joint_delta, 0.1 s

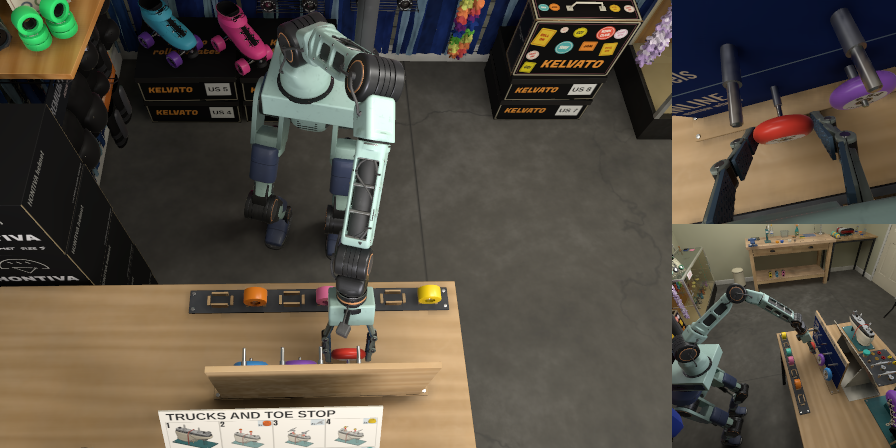R joints -39 55 -31 81 41 29 -19, 690 225 90, 40 8 -91, 20 -98 0, 78. Torso joints 358. Base. Camera 1047 203 1400, -46 -4 -89, -17 99 4

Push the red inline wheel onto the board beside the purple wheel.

R504507500488500503503488
